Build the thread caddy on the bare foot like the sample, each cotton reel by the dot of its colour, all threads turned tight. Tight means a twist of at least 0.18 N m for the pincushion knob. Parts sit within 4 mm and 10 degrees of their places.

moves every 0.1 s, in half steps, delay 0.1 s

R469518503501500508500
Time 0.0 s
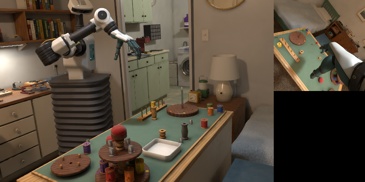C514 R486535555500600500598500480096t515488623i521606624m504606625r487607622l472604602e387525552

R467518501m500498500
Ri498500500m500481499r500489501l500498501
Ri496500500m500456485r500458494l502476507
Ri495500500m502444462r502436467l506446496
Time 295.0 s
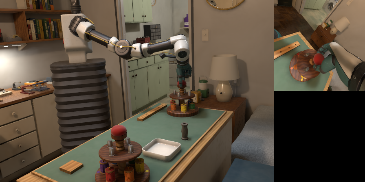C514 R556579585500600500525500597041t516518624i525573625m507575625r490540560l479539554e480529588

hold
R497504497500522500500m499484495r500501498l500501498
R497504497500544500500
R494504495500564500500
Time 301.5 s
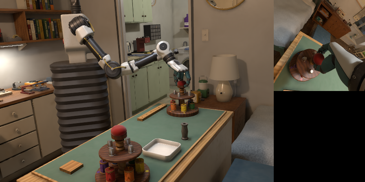C514 R556580585501600500559500419041t516519624i524575625m506575626r490542556l478542551e465556609

R498502499500612500500t500505500i500497500m500497500
R496502499498606501500t500499500i500502500m500502500
R496502499499592502500t500497500i500504500m500504500
R496502499501578502500t501494500i500507500m500507500r500499501l500499501
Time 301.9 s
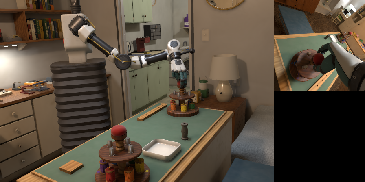C514 R556580585501600500489500401045t515516624i525576626m506577626r490542556l478542551e480543618

R493502498500554500500t500492500i499509500m500508500r500499504l501498504
R491500498500528500500t500495500i499505500m500504500l500499503
R493500498500492500500t500498500i499501500r500499507l501498505
R496500499502460499500t500501500l500500503
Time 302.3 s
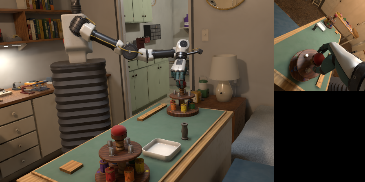C514 R556580585500600500459500409059t515510624i524584626m506584626r490541560l478541554e485535619

R495504497502432499500r500499504l500500503
R495504497500414500500r500500502l500500502
R495502497500402500500r500500502
R497502497500394500500
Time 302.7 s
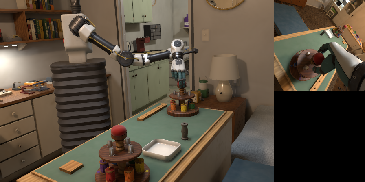C514 R556580585500600500505500400057t515510624i523583626m506583626r490540565l478540558e473550615

R496502495500388500500l501500501
R496504495500384500500
R496502495502384499500
R496502495502384499500l500499501
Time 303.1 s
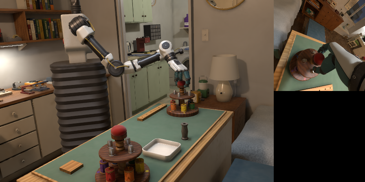C514 R556580585500600499572500430057t515511624i523583626m506583626r490540566l479540559e459559602

R496502495502382499500
R496504495502382499500
R498502494502384499500
R498502492502388499500
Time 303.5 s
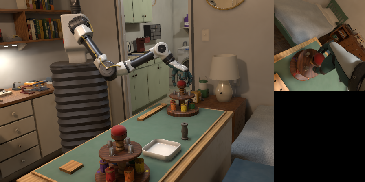C514 R556580585499600499600501502057t515511624i523583626m506583626r490540566l479539560e454554584

R498500494504392499500
R498502494504396501500
R498502494502396501500t500502500i500498500m500497500
R499500496502406499500t500505500i500495500m500494500
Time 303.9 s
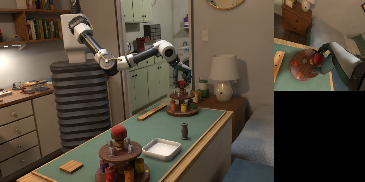C514 R556580584500600500574501567057t515511624i523583626m506583626r490540566l479539560e464543581

R498500499502418499500
R496500499502438499500t500505500i500495500m500494500
R495502497500456500500t500504500i500495500m500494500
R495502497499474498500t500504500i500495500m500494500
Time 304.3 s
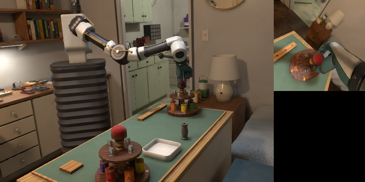C514 R556580585500600501532500595047t515515625i523577626m506577626r490540566l479539560e478531587

Rt499500500i500499500m500498499
R494502495t500513498i500495499m500494498r500500499l500500499
Rt501524495i499489498m500489496r500500497l501500497
Rt502531492i499485497m500485495
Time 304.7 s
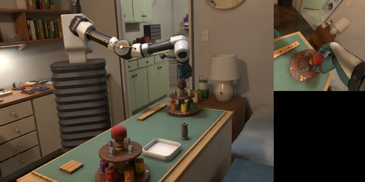C514 R556580585500600500525500597043t515517624i524576626m506575626r490540566l478539559e479529588

R495502497500506500500m500484495r500500497l501501497
R495502497500526500500t503530492i498483496m500482494r500500497l501501497
R495502497500546500500
R494502495500566500500r500500497l500500498
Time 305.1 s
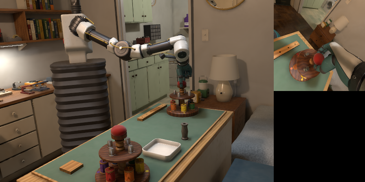C514 R556580585500600500534500594041t514518624i524575625m507575626r490540562l479540555e474535585

R494502495500582500500t504530492r500500497l500500498
R495502497500594500500
R495502497500600500500r500501497l500501498
R495502497502604499500
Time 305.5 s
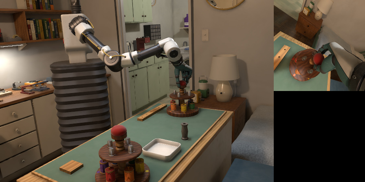C514 R556580585500600499578501563041t514518624i524575625m507575626r490540559l479540553e459547579

R495502497502606499500
R495502497500604500500
R496502499500586500500t505530492r499501499l500501499
R496502499499568498500
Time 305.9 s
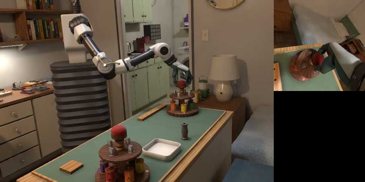C514 R556580585500600500600500500041t514518624i524575625m507575626r490541557l479541552e454556586

R495502497500556500500
R495502497498554501500r500502499
R496502499498554501500
R496502499500554500500
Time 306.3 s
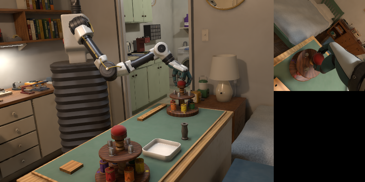C514 R556580584500600500593500463041t516518624i524575625m507575626r490542556l478542551e456559596

R496502499500554500500
R498502499500554500500
R498502499500554500500
R498502499501554502500
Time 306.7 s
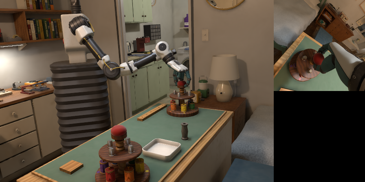C514 R556580585501600500574499433041t516518624i524575625m507574626r490543556l478542551e460559604

R498502499501554502500
R498502501500554500500
R498502501500554500500
R498502499500554500500
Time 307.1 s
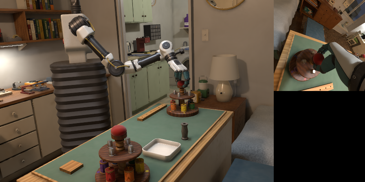C514 R556580585500600500546500411041t517518624i524575625m507574625r490543556l478542551e467555611

R498502499500552500500
R498502499500552500500
R498502499500552500500
R498502499500554500500
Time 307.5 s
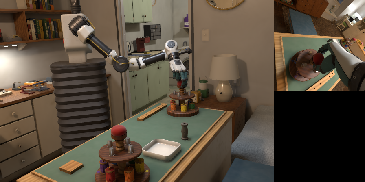C514 R556580585500600500512500401041t517518624i524575625m507574625r490543556l478542551e474549616

R498500499500554500500
R498500499500554500500
R497500497500554500500
R495502497500548500500t501522495i499488498m499488497
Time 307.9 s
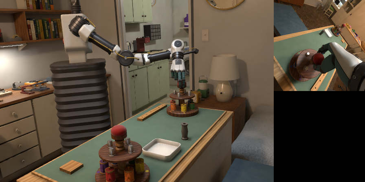C514 R556580585500600500476500403041t516518624i524575625m507574625r490543556l478542551e482539618

R495500497500532500500t501506499i500497499m500497499
Rt500499500i500501500m500501500
Rt501497500i500503500m501503500
Rt501495500i500505500m500505500
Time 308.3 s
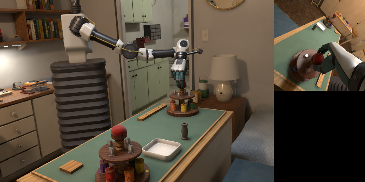C514 R556580585500600499459499409045t516516624i524576625m506576626r490543556l478542551e485534619

Rt500492500i500509500m500508500r500499502l500499501
Rt499494500i500505500r500498506l501498505
Rt499498500m500503500r500498505l500498504
R493502498r500500505l501498504
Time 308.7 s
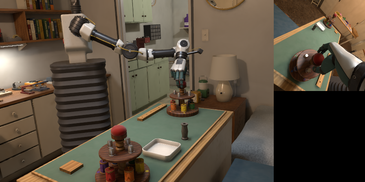C514 R556579585500600499459499409059t516509625i524584625m506584626r490541559l478540554e485534619

Rr500499505l501498503
Rr500499505l501499503
Rr500499503
hold
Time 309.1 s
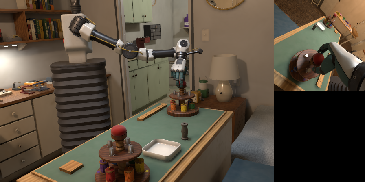C514 R556580585500600499459499409058t515510624i524583625m506583626r490540565l479538558e485534619

Rl500501501
R495502497502484499500
R497502497502460499500
R495504497500432500500l500500501
R495502497500416500500r500500501
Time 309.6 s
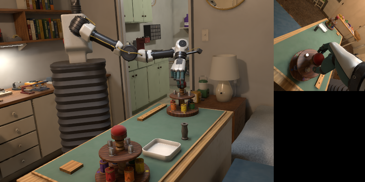C514 R557580585500600500475500403058t515510624i524583625m506583626r490540566l479539559e480542618

R493502498500404500500
R496502495502394499500
R496504495500386500500
R496504495500382500500
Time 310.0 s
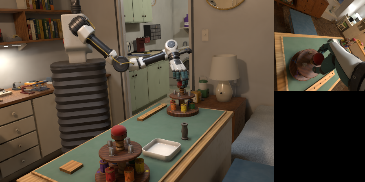C514 R556579585500600500539500408058t515510624i524583625m506583626r490540566l479539560e466556610

R496502495500382500500
R496502495502384499500
R496502495502384499500
R496504495502384499500
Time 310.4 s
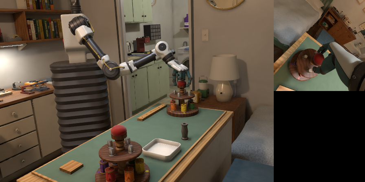C514 R556579585499600499593500464058t515510624i524583625m506583626r490540566l479539560e455558592

R498502494502384499500
R498502494502388499500
R498500494504392499500
R498502494504394501500
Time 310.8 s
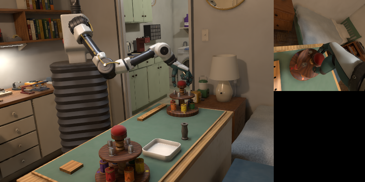C514 R556580585500600499593501538058t515510624i524583625m506583626r490540566l479539560e457549580

R498502494502398501500t500502500i500497500m500497500
R499502496502406499500t500505500i500495500m500495500
R498500499502418499500i500495500m500494500
R496500499500438500500t499505500i500495500m500494500
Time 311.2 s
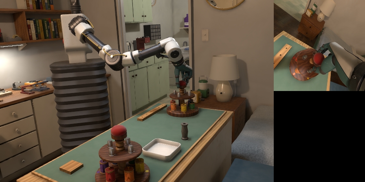C514 R556580584500600500550500587052t516513625i524580625m506580626r490540566l479539560e472537584

R496500499500456500500t499504500i500495500m500494500
R495500497500474500500t500504500i500495500m500497500
R494500495t500501500i500499500m500498499
Rt501512498i499495499m500493498r500500498l500500499
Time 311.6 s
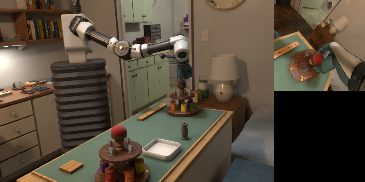C514 R556579585500600500524500597045t515516625i524576626m506576626r490540566l479539560e480528588

Rt502523495i498489498m500488496r500500497l501500497
Rt502530492i498485497m499484495
R494502495500506500500t502528493i499485497r500500497l501501497
R494502495498526501500t503529492i499483496m500482494r500500497l501501497
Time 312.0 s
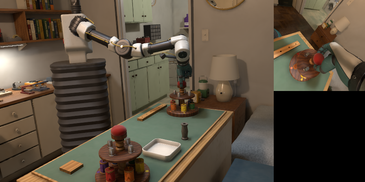C514 R556580584500600500524500597042t515519624i523576625m506575626r490540564l479539557e480529588

R495500497498544501500
R494502495500554500500r500500497l500500498
R494502495502556499500i498484497r500500497l500500498
R494500495502556499500
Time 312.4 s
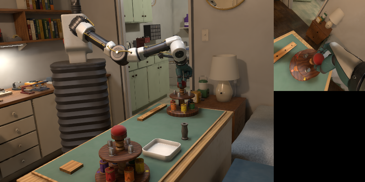C514 R556580585499600500549501587041t514519624i525575625m507575625r490540560l479540554e469539582

R495500497500558500500r500501497l500501498
R495500497500556500500
R495502497499556498500
R495502497499556498500
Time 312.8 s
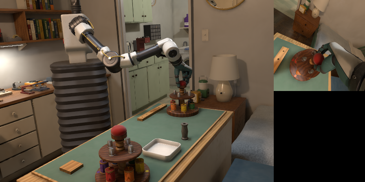C514 R556580585499600500578501563041t514519624i524575625m507575625r491541557l479541552e459546579

R495500497500556500500t505529492r499501499l500501499
R495502497500558500500
R495502497500556500500
R495502497500556500500t505529492r500502499
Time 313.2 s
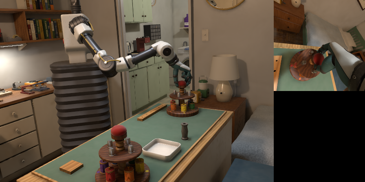C514 R556580585500600500595500531041t514519624i524575625m507575625r490542556l478542551e454552581

R495502497500556500500
R495502497500556500500
R495502497500558500500
R496502499500558500500
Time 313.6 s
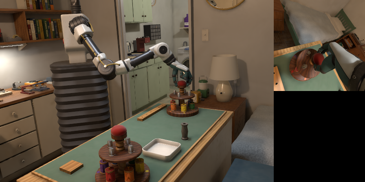C514 R556580584499600500600501494041t515519624i524576625m507575625r490543556l478542551e454556588

R496502499500556500500
R496502499500556500500
R496502499500556500500
R496502499498556501500
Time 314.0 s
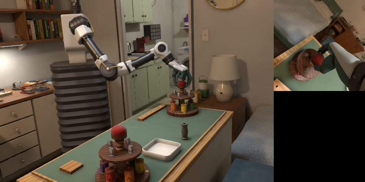C514 R556580585500600500591500458041t515519624i525576625m507575625r490543556l478542551e457559597

R496502499500556500500
R496500499500556500500
R496500499500556500500
R498500499500556500500
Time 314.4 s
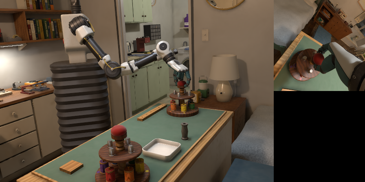C514 R556580585500600500570500429041t515519624i525576625m507575625r490543556l478542551e462558606

R498502499500556500500
R498500499500558500500
R498500499500552500500
R498500499500540500500
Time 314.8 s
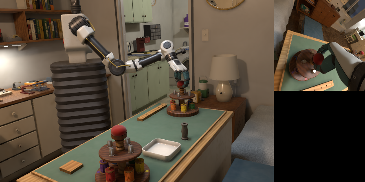C514 R556580585499600500539500408041t515519624i525575625m507575625r490543556l478542551e468554612

R498500499500528500500
R495500497500490500500
Rt506529492i497483496m498483495
hold
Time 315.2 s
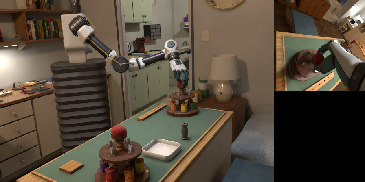C514 R556580585499600500533500405041t516519624i524575625m507575625r490543556l478542551e468554612

hold
hold
R498500499500510500500
R498500499502520499500
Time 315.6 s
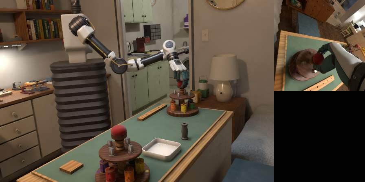C514 R556580585499600500535500406041t517518624i524575625m505574625r490543556l478542551e469554613

R498500499502526499500t502530492
R498500499500526500500
R498500499499526498500
R498500499499526498500
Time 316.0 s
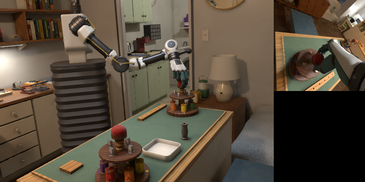C514 R556579585499600500519500402041t514519624i524575625m505574626r490543556l478542551e472551615

R498500499502526499500
R498500499500526500500
R496500499500526500500
R496500501500526500500
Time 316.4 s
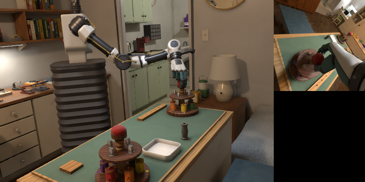C514 R556580585500600500503500400041t513519624i524575625m505575626r490543556l478542551e475548617

R496500499502518499500
Rt507529492
hold
hold
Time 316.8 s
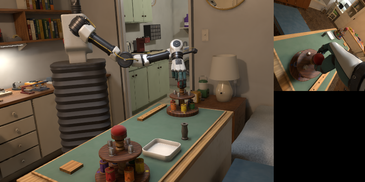C514 R557579585500600500494500400041t512519624i524575625m505575626r490543556l478542551e477546617

R496500501500510500500
R496500501500516500500
R496500501500520500500t508529492
R494500502502520499500
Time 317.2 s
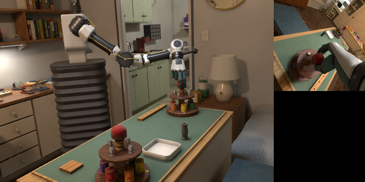C514 R556580585500600500488500401041t513519624i524575625m505575626r490543556l478542551e479544618

R494500500502514499500
hold
hold
R496500499500500500500
hold
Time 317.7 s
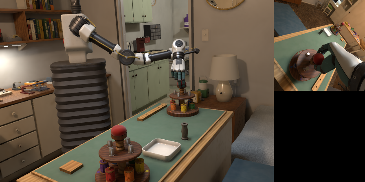C514 R556579585500600500481500402041t513519624i524575625m505575626r490543556l478542551e480543618

Rt509529491
hold
Rt507525494i497485497m500486496
Rt503511498i499494499m500494498
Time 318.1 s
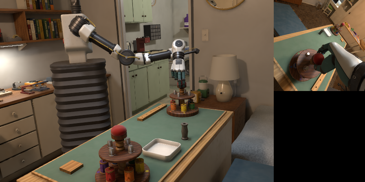C514 R556579585500600500482500402041t514519624i524575625m505575626r490543556l478542551e480543618

Rt500499500i500501500m500501500
Rt500497500i500503500m500503500
Rt500495500i500504500m500504500
R495502497t501490500i500509500m500508500r500498504l500499503
